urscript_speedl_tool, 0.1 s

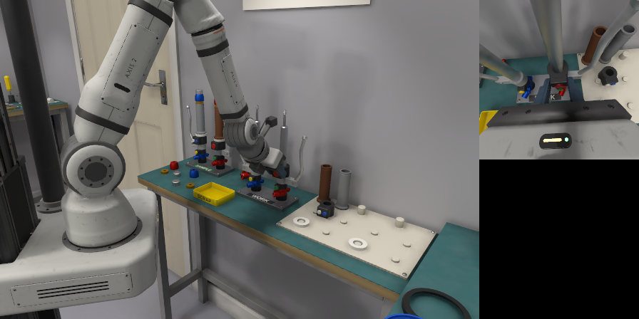R 106 393 952, 47 69 55, 76 0 -65, 33. Camera 499, 0 35 94, 100 0 0

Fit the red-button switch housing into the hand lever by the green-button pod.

speedl(in_tool([-0.001, 0.006, -0.005, 0.00, 0.00, 0.00]), a=5)
rq_move(153)
